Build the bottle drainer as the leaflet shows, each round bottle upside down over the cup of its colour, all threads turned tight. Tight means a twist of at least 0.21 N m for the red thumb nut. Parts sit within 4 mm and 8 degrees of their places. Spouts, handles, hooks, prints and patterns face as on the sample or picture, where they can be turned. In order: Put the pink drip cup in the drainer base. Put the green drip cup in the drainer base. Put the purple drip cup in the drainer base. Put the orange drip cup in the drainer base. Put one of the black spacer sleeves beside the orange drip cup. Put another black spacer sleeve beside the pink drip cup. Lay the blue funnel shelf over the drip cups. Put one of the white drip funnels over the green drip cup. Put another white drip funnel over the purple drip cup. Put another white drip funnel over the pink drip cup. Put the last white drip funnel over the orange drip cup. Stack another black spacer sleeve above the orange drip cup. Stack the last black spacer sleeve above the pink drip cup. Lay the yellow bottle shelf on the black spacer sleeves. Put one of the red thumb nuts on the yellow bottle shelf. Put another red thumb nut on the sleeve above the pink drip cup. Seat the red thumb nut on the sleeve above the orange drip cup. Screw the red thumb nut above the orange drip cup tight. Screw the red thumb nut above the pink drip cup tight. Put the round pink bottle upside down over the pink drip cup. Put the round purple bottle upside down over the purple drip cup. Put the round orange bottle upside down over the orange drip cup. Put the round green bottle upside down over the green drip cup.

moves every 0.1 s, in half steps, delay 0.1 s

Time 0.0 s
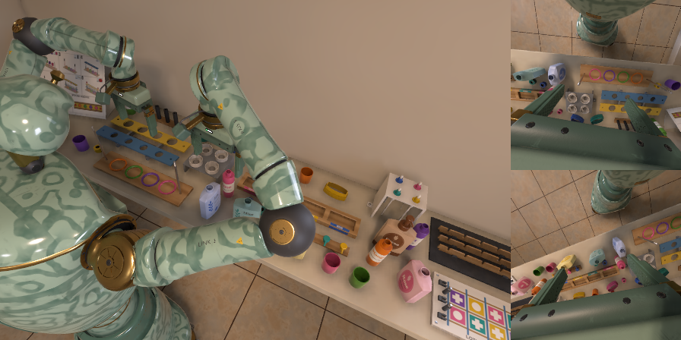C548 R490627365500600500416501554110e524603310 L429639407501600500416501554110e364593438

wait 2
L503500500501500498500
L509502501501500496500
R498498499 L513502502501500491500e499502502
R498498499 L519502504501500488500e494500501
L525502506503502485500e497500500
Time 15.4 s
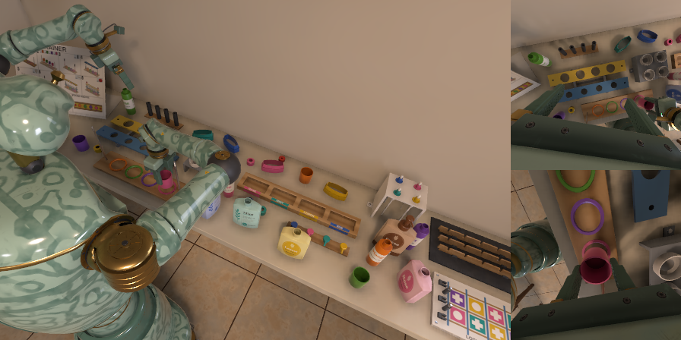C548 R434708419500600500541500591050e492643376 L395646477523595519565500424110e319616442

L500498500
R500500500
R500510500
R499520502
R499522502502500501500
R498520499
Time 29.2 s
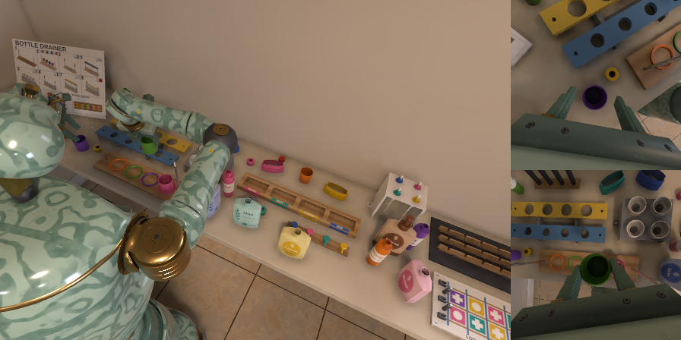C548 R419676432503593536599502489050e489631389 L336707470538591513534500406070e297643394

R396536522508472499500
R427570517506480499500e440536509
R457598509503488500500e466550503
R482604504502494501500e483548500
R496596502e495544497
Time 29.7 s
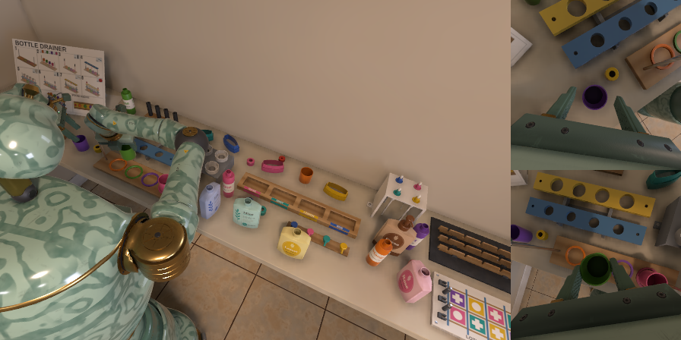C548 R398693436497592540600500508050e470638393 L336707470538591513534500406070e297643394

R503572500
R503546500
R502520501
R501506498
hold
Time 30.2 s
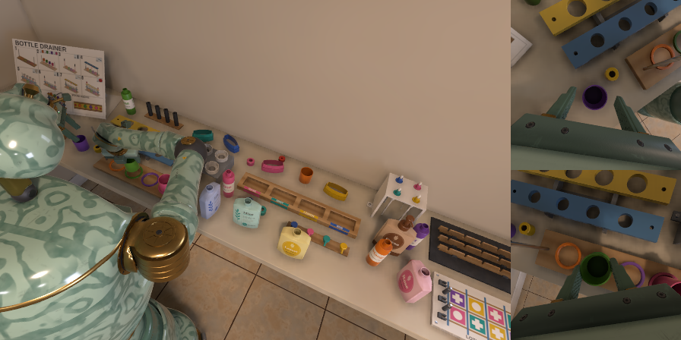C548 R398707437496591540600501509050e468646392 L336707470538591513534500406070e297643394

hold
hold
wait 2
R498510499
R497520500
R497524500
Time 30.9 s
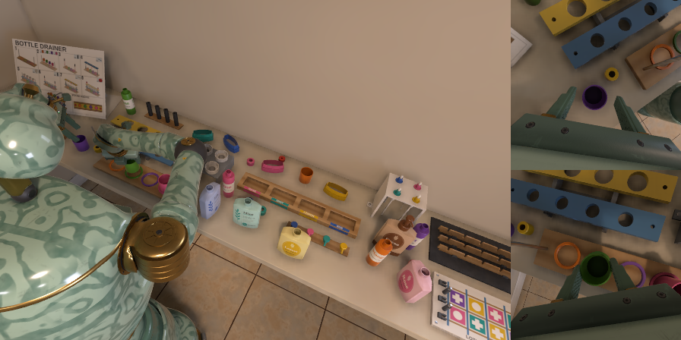C548 R398709437496591540600501509050e468647392 L336707470538591513534500406070e297643394

R498522499e494504501
R500518497e494496501
R500512500e494494501
R500506500
hold
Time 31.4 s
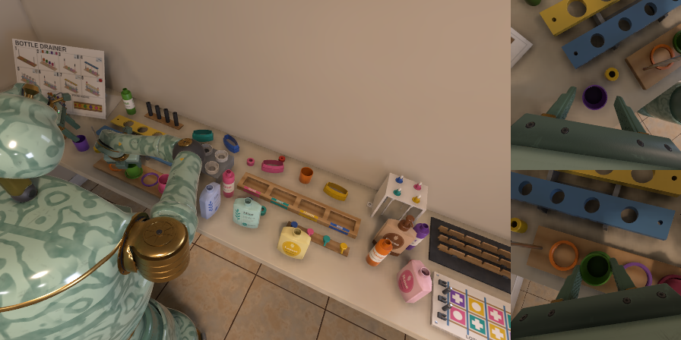C548 R397714437496591540600500509050e467648392 L336707470538591513534500406070e297643394

hold
R501500498500500500511
hold
hold
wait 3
L500506497
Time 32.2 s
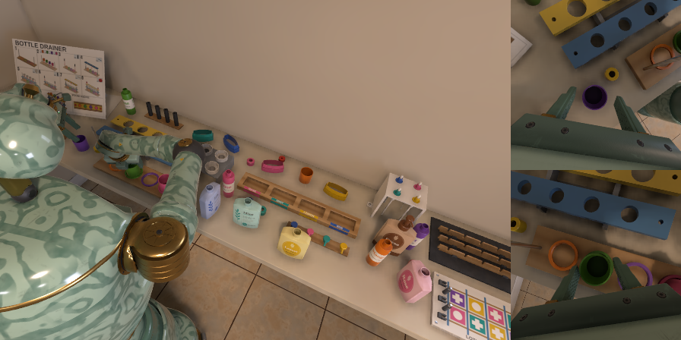C548 R397714437496591540600500509061e467648392 L336707470538591513534500406070e297643394

L500518497501500498500
L500532497
L500540497
L498534499
L500524500
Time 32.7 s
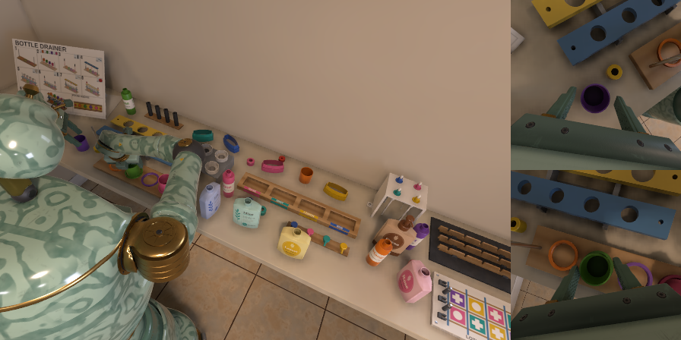C548 R397714437496591540600500509061e467648392 L336715469539591514534500406070e297646394

L501510498
hold
hold
L501498498500500500477
hold
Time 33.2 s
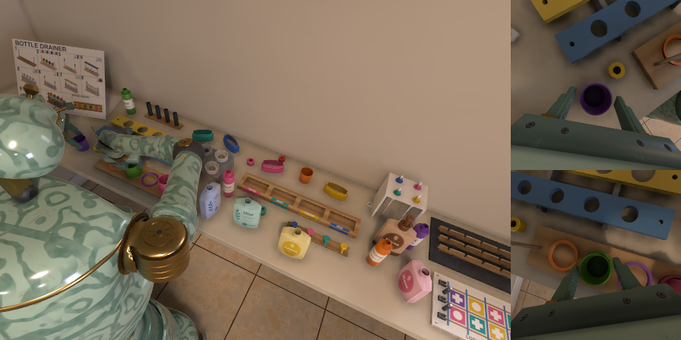C548 R397714437496591540600500509061e467648392 L336717469539591514534500406070e298648394

L500500500
hold
hold
hold
R500484500 L501484498
R500464500 L500462500
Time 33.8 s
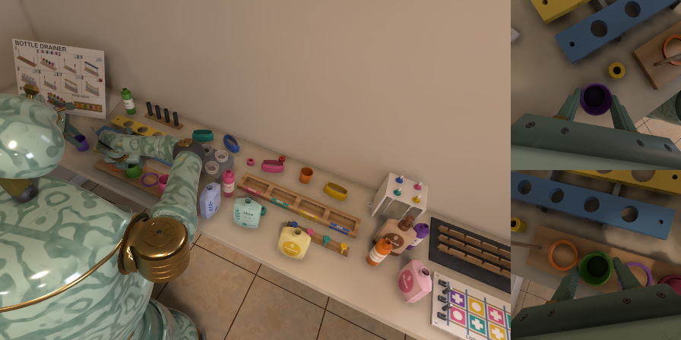C548 R397714437496591540600500509061e467648392 L336717469539591514534500406051e298648394

R500432500 L500430500
R504406498 L501402498
R517394497501500498500 L501382498
R537398499503502500509 L501370498
R569428503503502500500 L504368498
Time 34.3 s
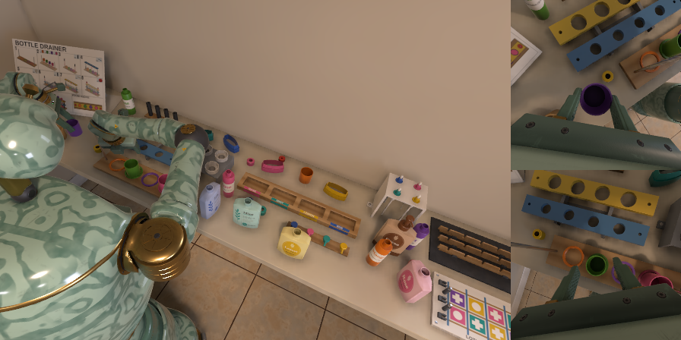C548 R400691437496591541600500509061e470635392 L336693469539591514534500406051e295639393

R598462504503504500500 L512372494
R620492504504506501500 L537390482500504500500
R628510503506506499500 L563416466500506500500e504460501
R633518503506506499500 L590450453498508499500
R631520502506506499500 L608480442498510499500
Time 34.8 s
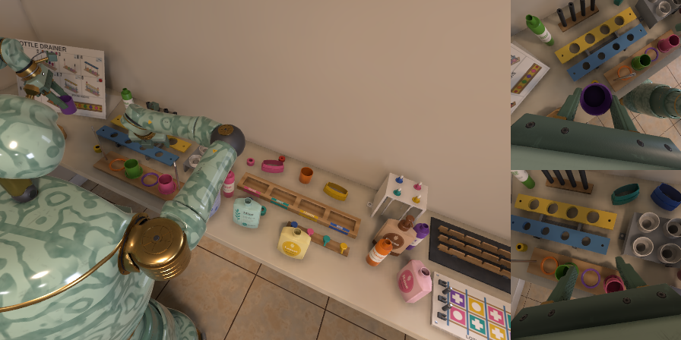C548 R429686438498589546600500504070e494629387 L346664464539591513531500405051e295626392

R631520502506506499500 L617496439500512500500
R628518503506506499500 L618504437500512500500
R631518502506506499500 L620506435500512497500
R631518502506506499500 L620506435500512497500
R630518504506506499500 L618506437498512499500
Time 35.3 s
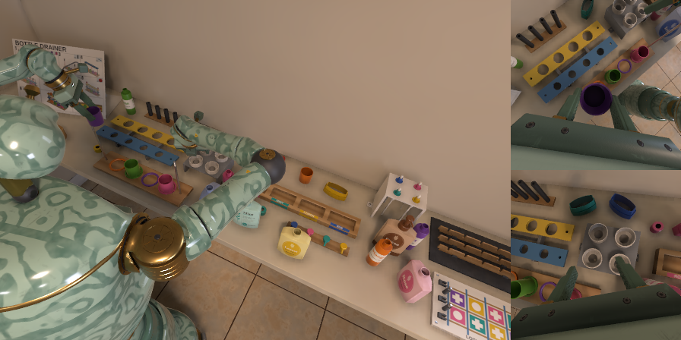C548 R465691440501586551600500499070e521634372 L377664448540591509521500402051e300625396

R631518502506506499500 L620508435498512499500
R631518502507506497500 L618510437500510497500e563494535
R628518503507506497500 L615516439501510498500
R628516503506506499500 L600544446501510498500
R631518502506506499500 L579574458500508497500
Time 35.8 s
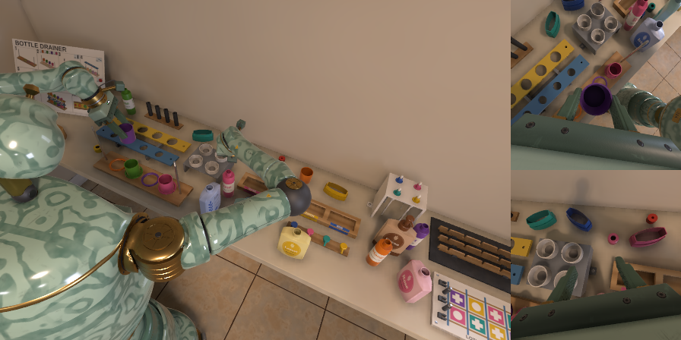C548 R500696442504583555600499494070e536639353 L409668431540592505511500401051e316623406

R630518504506504499500e520506455 L546602476
R628516503507506500500e515504462 L520622490500502500500
R626514502508506499500e511508471 L505620496
R628516503507506497500e506510482 L498608499
R630518504506506499500 L497580500
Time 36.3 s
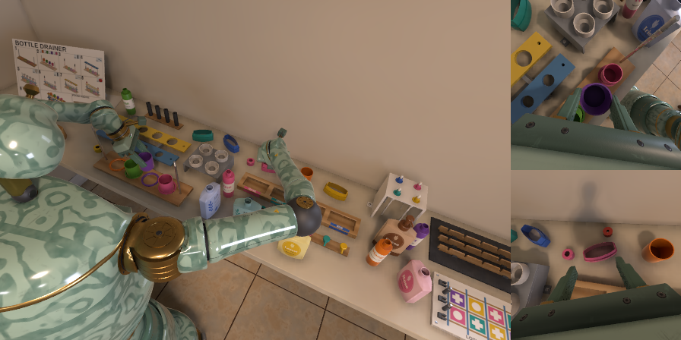C548 R536701444507580560599500489070e541641341 L418697427540591503508500400051e325637410

R628516503506506499500 L497548500
R619514501506506499500 L498522499
R605512501506506499500 L498506499
R572510502
R542506503503502500500
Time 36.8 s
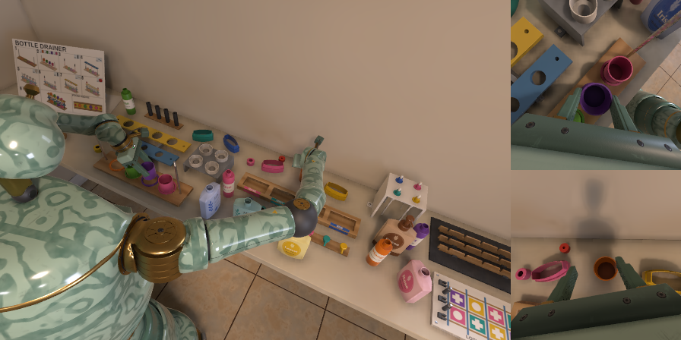C548 R568706445510577563599501484070e540646343 L418706427540591503508500400051e326644410

R519502501
hold
hold
hold
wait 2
R497498500
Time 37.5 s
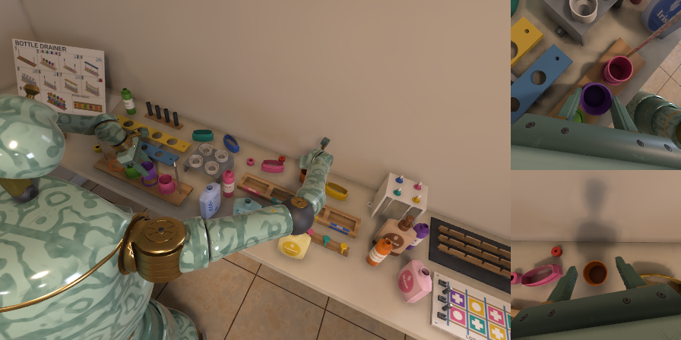C548 R572706445510577564599501484070e539648345 L418706427540591503508500400051e326644410

hold
hold
hold
L497510500
L494522501
L496526499
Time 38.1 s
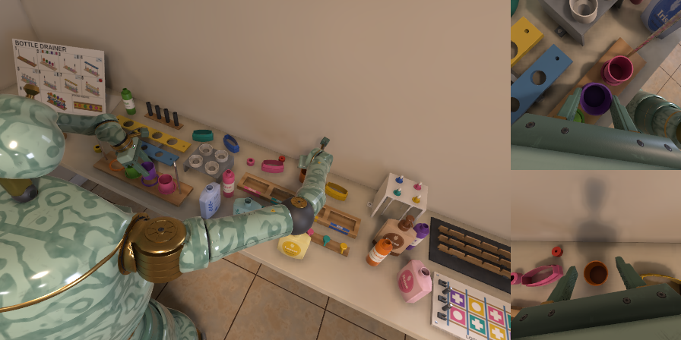C548 R571706446510577564599501484070e539648345 L417707427540591503508500400051e326645410

L498524499
L500520500
L500516500
hold
L498502499
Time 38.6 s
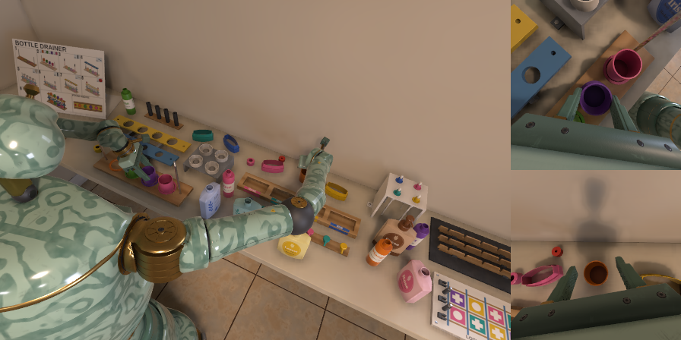C548 R571706446510577564599501484070e539648345 L417713427540591503508500400051e326648410

hold
hold
L500500497499500502510
hold
hold
L500498500
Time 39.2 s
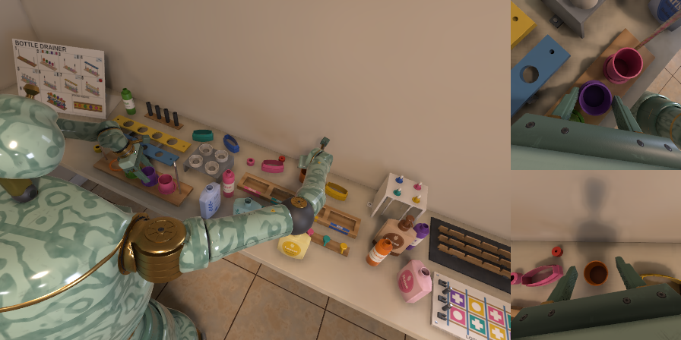C548 R571706446510577564599501484070e539648345 L417714427540592503508500400061e326648410

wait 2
R496506499
R493518500
R490534500
R493546500
R497538498
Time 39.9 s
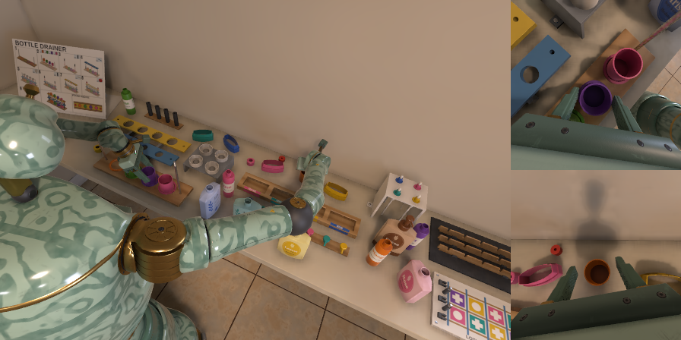C548 R570711446510577564599501484070e538649346 L417714427540592503508500400061e326648410

R498526499
hold
R501502498
hold
R498500499500500500477
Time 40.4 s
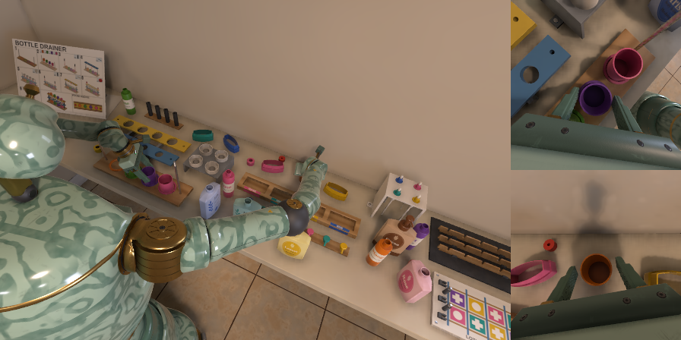C548 R570717446510576564599501484070e537653347 L417714427540592503508500400061e326648410

hold
hold
hold
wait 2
R500484500 L498486499
R500464500 L497470500
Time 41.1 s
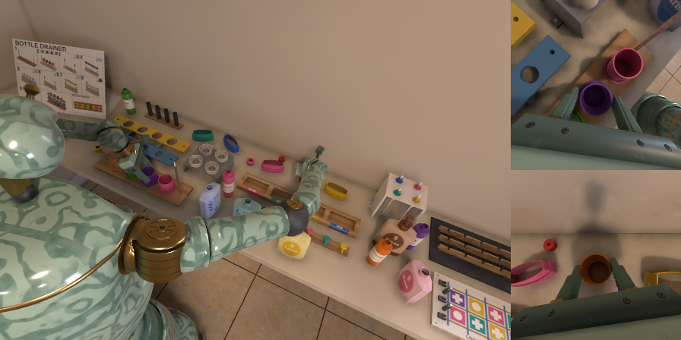C548 R570717446510577564599501484050e537653347 L417714427540592503508500400061e326648410

R496432499 L485448504
R486410500500498500500 L467430508
R460404498500496500500 L441424517
R428416501500492500500 L419430524
R398442501500488500500 L407432527
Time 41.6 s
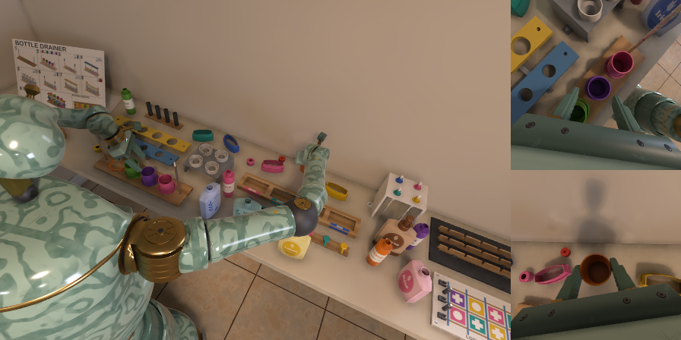C548 R566699446509576564599500485050e541644342 L410699429540592503509500400061e319640408

R377468503500484500500e506478485 L405432530
R367486504500484500500 L405432530
R367492504499484502500 L406432529
R366494503499484502500 L406432529
R366492503500482503500 L405434530
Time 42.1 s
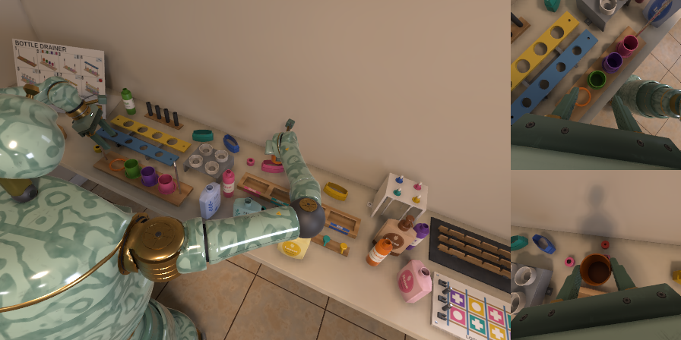C548 R534690446502576564600499497050e542639339 L384681437540591503508500400061e301631397

R366494503500482503500 L405434530
R368494502500484500500e485492538 L406434529
R368492502500484500500e480490549 L415440526
R367492504500484500500e475494556 L425448523
R368494502499484502500 L447464516
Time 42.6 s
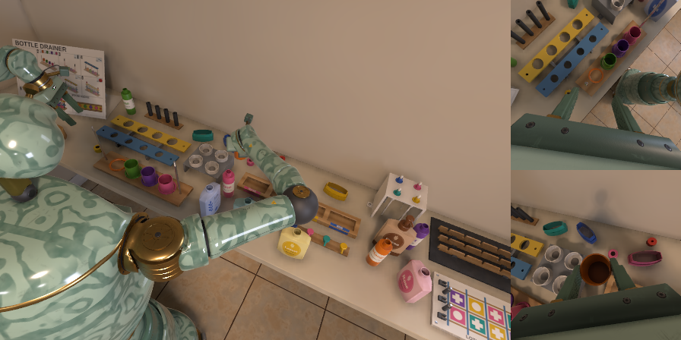C548 R498688446492576564599500513050e538637348 L360663444541591503508500400061e291625388

R368492502499484502500 L469478510
R367492501500484500500 L485490504
R370492500500484500500 L496496502500500500500
R368492502500484500500e442492567 L500500500
R368492502500484500500e431490569
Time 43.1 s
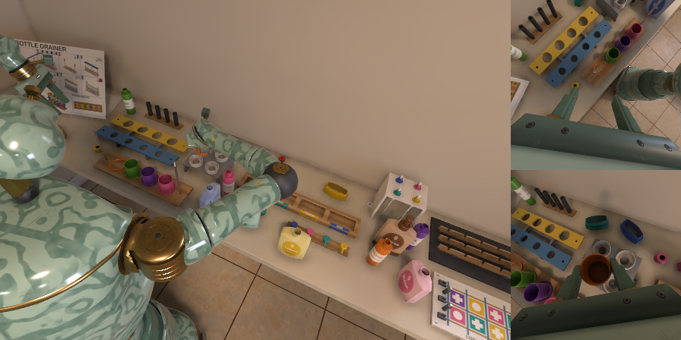C548 R462686446483577562596500527050e527637365 L352657446541591503508500400061e290624387

R370490500502484501500e428494564
R370490500502484501500e423498560
R370492500500484500500e412498558
R368492502500484500500e410498551
R368490502502484501500e404498545
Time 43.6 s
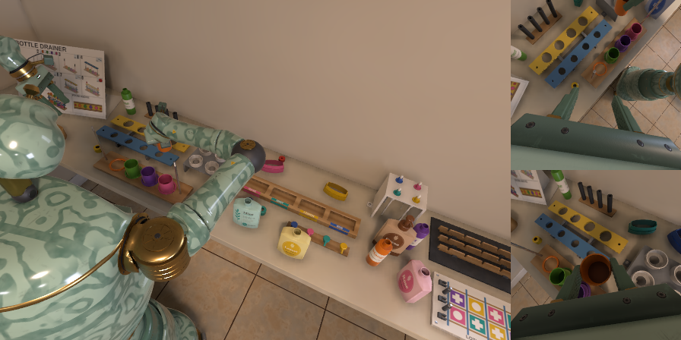C548 R426684446474577559591499541050e506636383 L352658446541591503508499400061e290624386

R370492500502484501500
R370496500502484501500
R374506501500486500500
R394532501500488500500
R417560500500490503500
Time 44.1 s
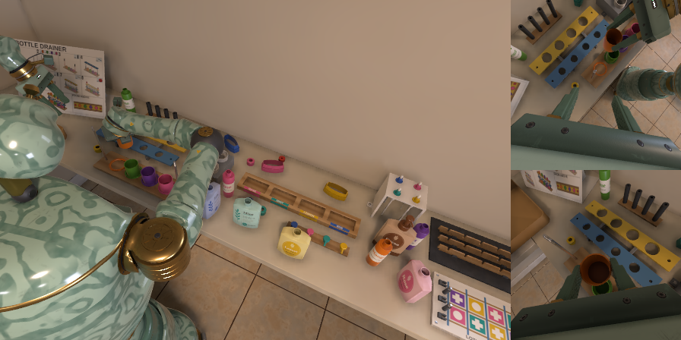C548 R390684446466577554584499554050e477636392 L352658446541591503508500400061e290624387

R456582500500494503500
R483592500502496501500
R497574500
R503548500
R503522500
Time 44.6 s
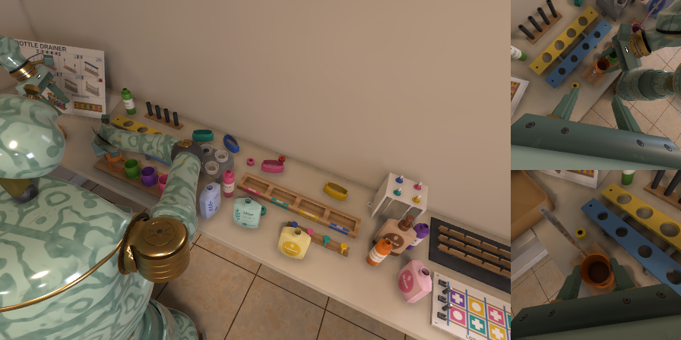C548 R378704446462577552581500558050e465650391 L352658447541591503508499400061e290624387

hold
hold
hold
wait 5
R503500500
R504500498
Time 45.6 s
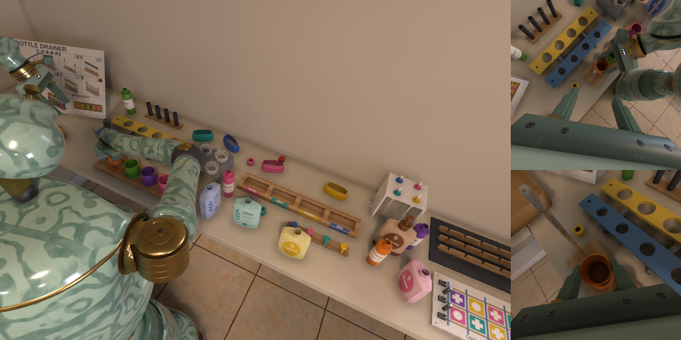C548 R378707446462576552581500558050e465652391 L352658446541591503508499400061e290624386

hold
hold
R498498499
R498500499
R500510497
R501520496
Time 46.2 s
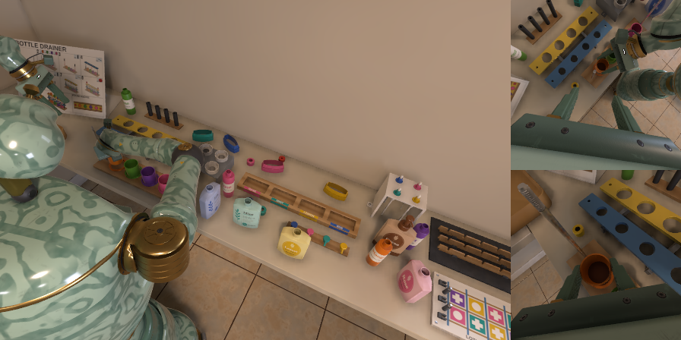C548 R378707446463576552581500558050e466652391 L352658446541591503508499400061e290624386

R501522498
R501522498
R501518498
R501514498
hold
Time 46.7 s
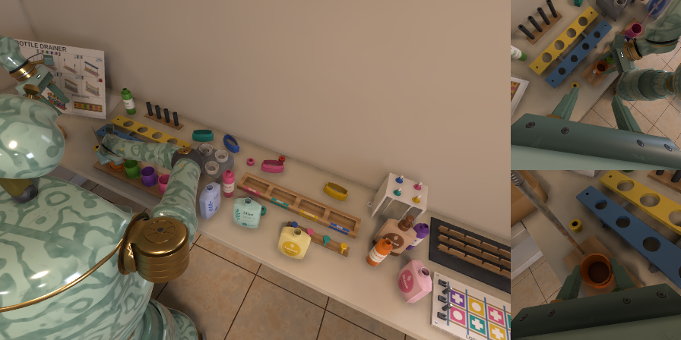C548 R378712445463576552581500558050e465656390 L352658446541591503508499400061e290624386

hold
R500500500500500500511
hold
hold
hold
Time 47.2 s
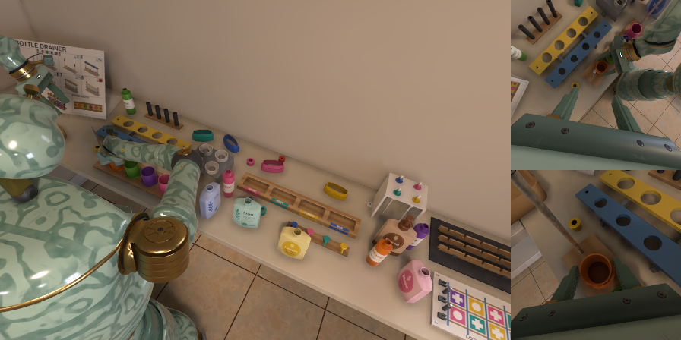C548 R378713445462576552581500558061e465656390 L352658446541591503508499400061e290624386

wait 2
R501484498
R504466498
R523446495
R549432490
R580434484e586446500
